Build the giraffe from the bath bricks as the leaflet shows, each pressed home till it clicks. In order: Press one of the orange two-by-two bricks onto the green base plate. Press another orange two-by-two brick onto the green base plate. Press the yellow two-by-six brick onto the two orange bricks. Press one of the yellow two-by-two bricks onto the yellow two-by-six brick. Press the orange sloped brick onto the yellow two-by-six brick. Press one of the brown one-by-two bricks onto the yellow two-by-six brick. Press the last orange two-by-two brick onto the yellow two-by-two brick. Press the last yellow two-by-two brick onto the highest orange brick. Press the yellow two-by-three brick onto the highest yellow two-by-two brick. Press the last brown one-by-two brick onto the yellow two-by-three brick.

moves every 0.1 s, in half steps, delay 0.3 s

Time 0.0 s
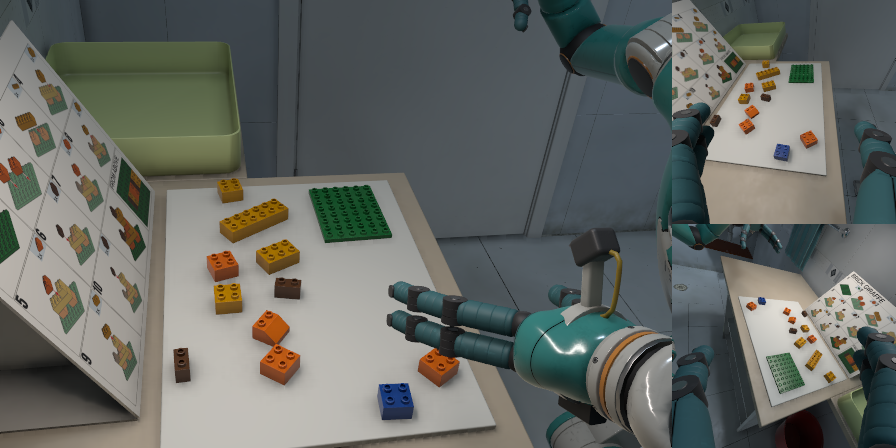C536 R555572493464538415412457518126t500425646i512574647m488574647e620610547 L539594357466541585594513532126t500575645i512426647m488426647e605628300

hold
B500498500
B502494500
B504488500
B505482500
B506477501
B507472501
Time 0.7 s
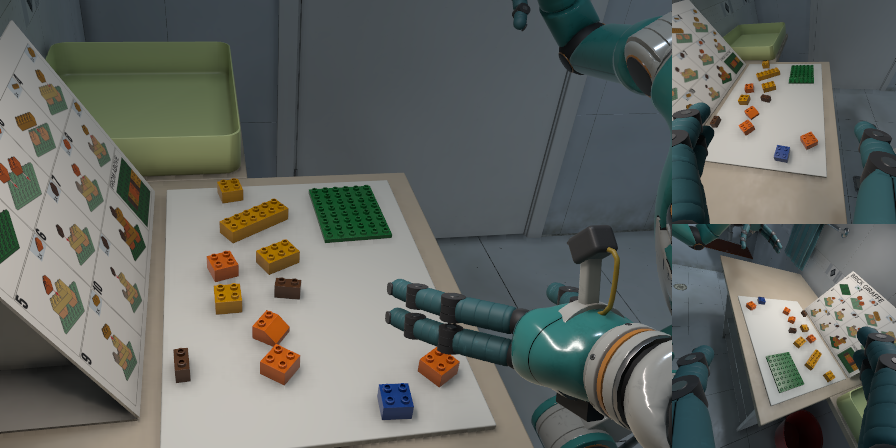C536 R554571494464538415412457518126t500425646i512574647m488574647e619610550 L538594359466541585594514532126t500575645i512426647m488426647e604628302

B508469501
B509467500
B510465500
B510464501
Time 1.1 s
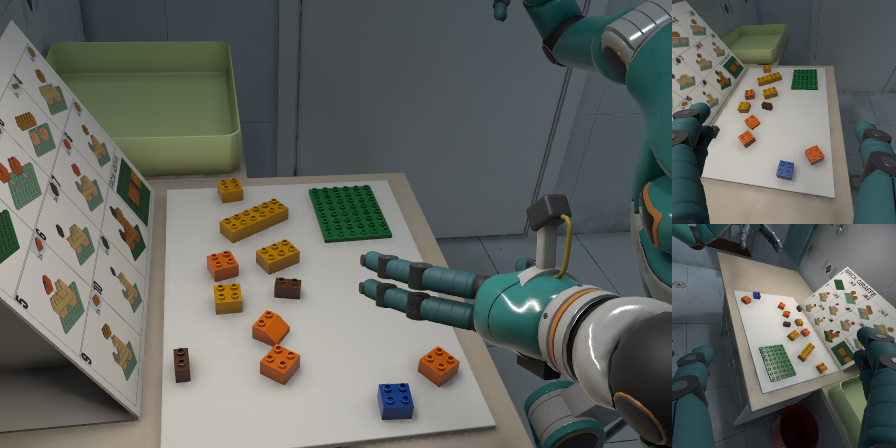C536 R548572505464538415412457518126t500425646i512574647m488574647e612610560 L532594369465541584594514532126t500575645i512426647m488426647e598628312

B510465501
B509467501
B508470500
B507473500
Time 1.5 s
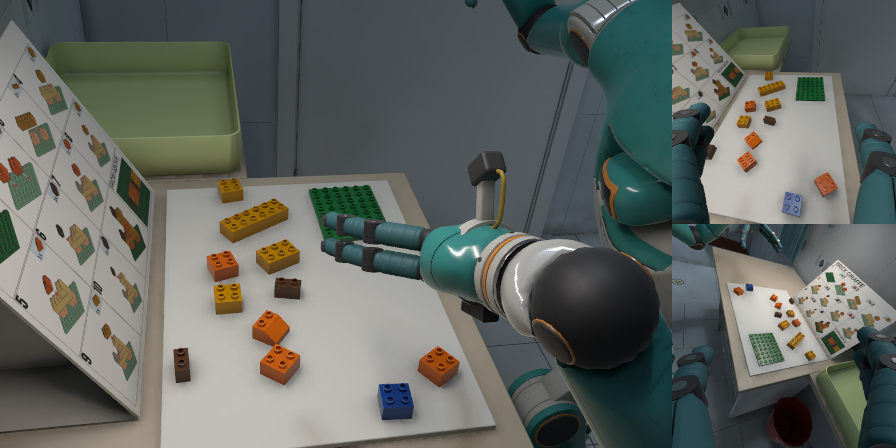C536 R539572519464538415412457518126t500425646i512574647m488574647e604610573 L524594383465541584594514532126t500575645i512426647m488426647e590628326

B506478500
B505483501
B503489501
B502494500
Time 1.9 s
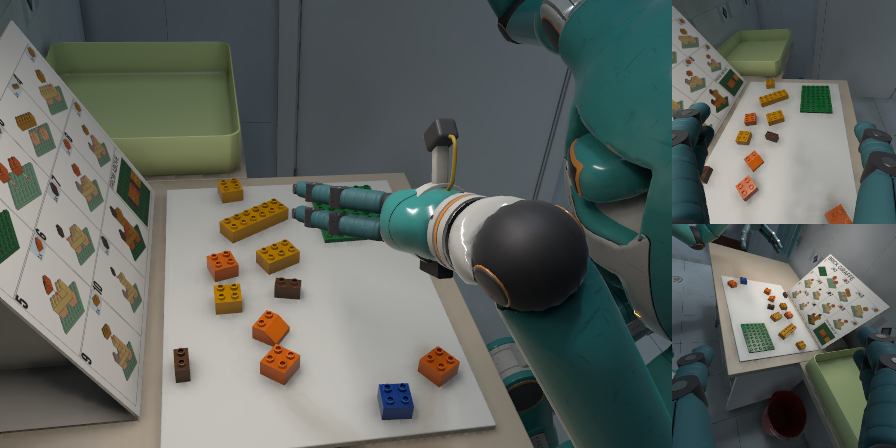C536 R533572529464538415411457518126t500425646i512574647m488574647e598610584 L518594393465541584594514532126t500575645i512426647m488426647e584628336

hold
hold
hold
hold
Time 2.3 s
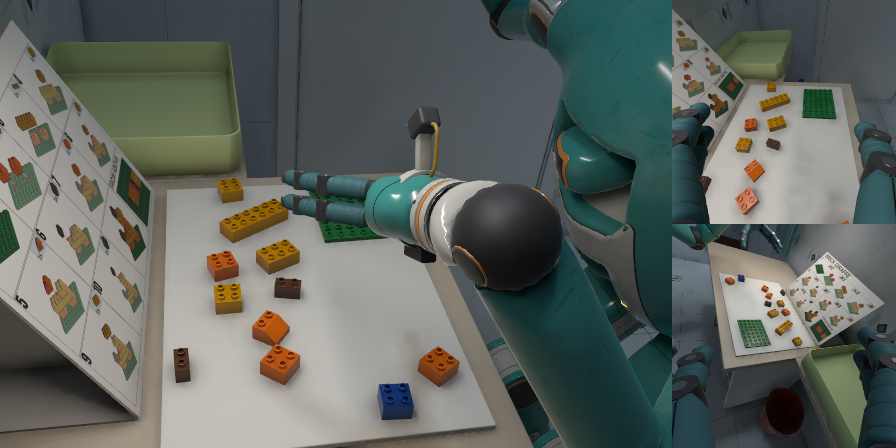C536 R531572532464538415411457518126t500425646i512574647m488574647e596610587 L516594396465541584594514532126t500575645i512426647m488426647e582628339

hold
L507510498492496497500t500494500i500506500m500506500
L518520494482490491500t500488500i500512500m500512500
L529530490473484486500t500488500i500512500m500512500
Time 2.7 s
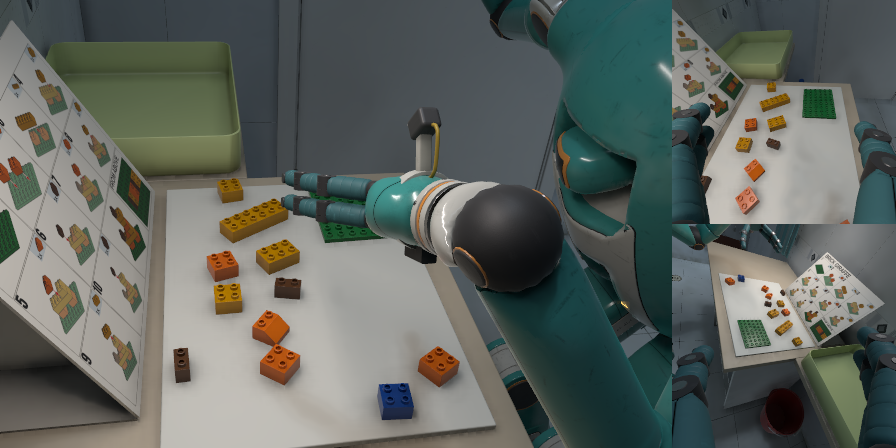C536 R531572532464538415411457518126t500425646i512574647m488574647e596610587 L516594396465541584594514532126t500575645i512426647m488426647e582628339

L538540487466480481500t500490500i500511500m500511500
L547548486460478476500t500493500i500511500m500511500
L551550484460476473500t500495500i500511500m500511500
L552552483460476471500t500495500i500511500m500511500e523438455
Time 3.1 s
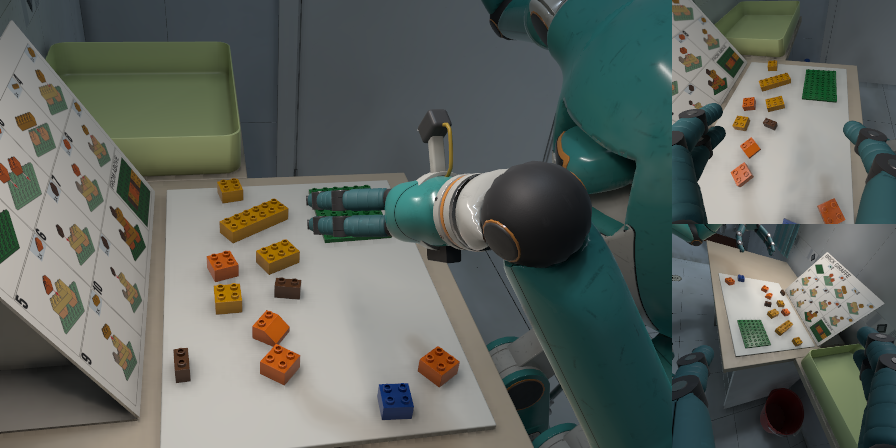C536 R531572532464538415411457518126t500425646i512574647m488574647e596610587 L522601394462559571591511540106t500562646i512439647m488439647e587624333

L549554483460476471500t500494500i500511500m500511500e521418451
L544560484461476469500t500493500i500511500m500511500e509418463
L537564489463476466500t500492500i500511500m500511500e491428480
L526562493468478467500t500491500i500512500m500512500e474444495
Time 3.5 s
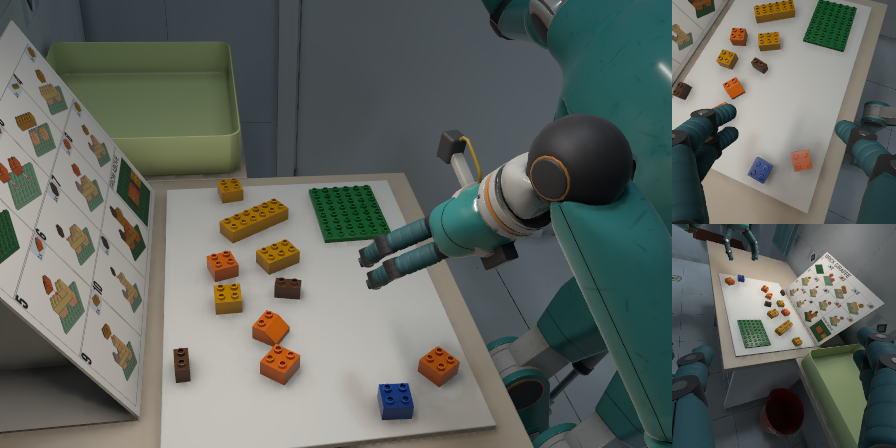C536 R531572532464538415411457518126t500425646i512574647m488574647e596610587 L533613390467584542584506554086t500555646i512452647m488452647e592611323

L517556495474480472500t500491500i500512500m500512500e468458505
L508546496479484478500t500491500i500505500m500505500e469470506
L501532498487490484500t500491500i500505500m500505500e477476507
L502518501493496492500t500489500e486488504
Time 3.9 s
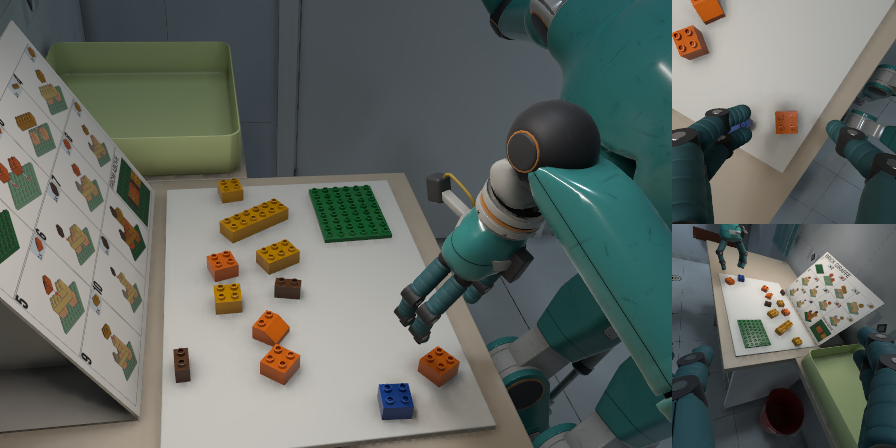C536 R531572532464538415411457518126t500425646i512574647m488574647e596610587 L540627387484597516575502566062t500545646i512466647m488466647e588598321

Lt500498499i500504499m500504499
Lt500490498i500509498m500509498
Lt500498500i500501500m500501500
Lt500491498i500504499m500504499
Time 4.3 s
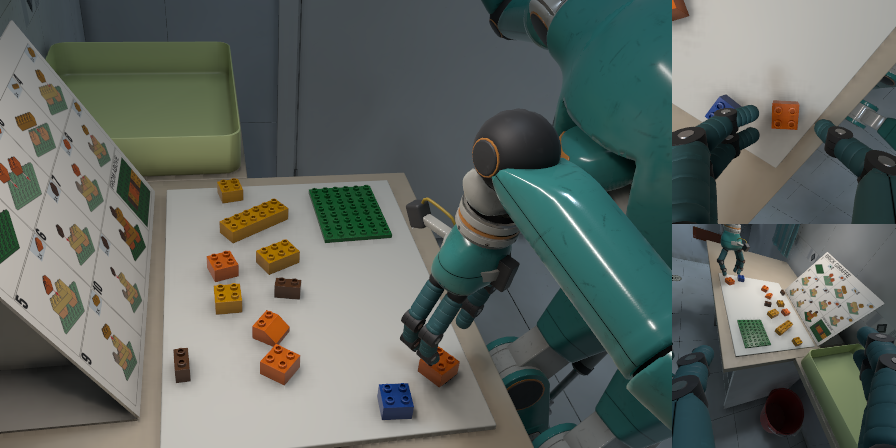C536 R531572532464538415411457518126t500425646i512574647m488574647e596610587 L540631387490599509572501570047t500535646i512470647m488470647e585595322

Lt500499501i500496501m500496501
hold
hold
L500510500501500498500t500499500i500501500m500501500
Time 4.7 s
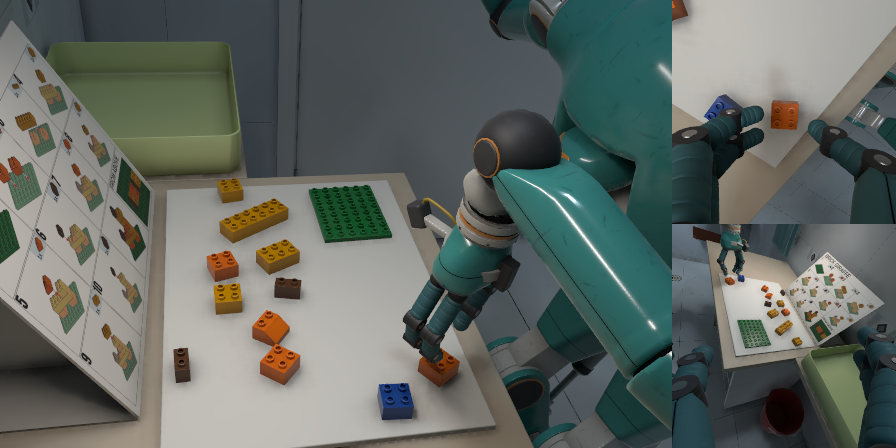C536 R531572532464538415411457518126t500425646i512574647m488574647e596610587 L540631387490599509572501569037t500529645i512474646m488474646e585595322

L501524498t500496499i500504499m500504499
L501534498t500499500i500501500m500501500
L501536498501502498500t500499500
L502532501
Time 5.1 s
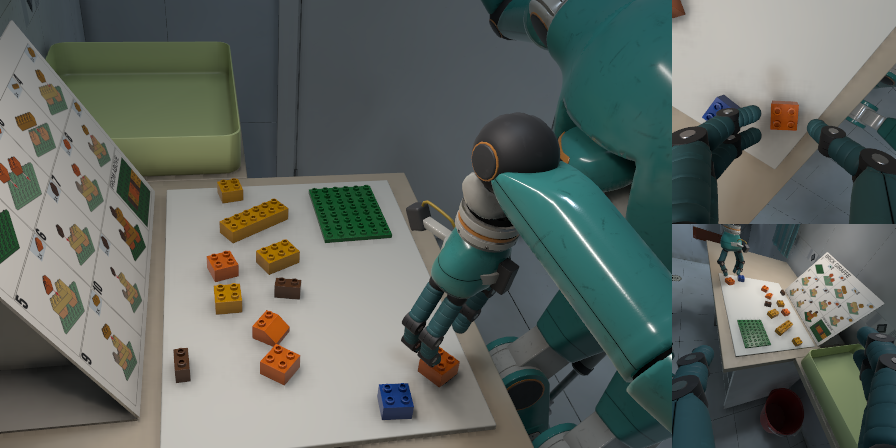C536 R531572532464538415411457518126t500425646i512574647m488574647e596610587 L540633387491599509572500569039t500529645i512473646m488473646e586596322

L500524500500500500500
L500512500
L500504500
hold
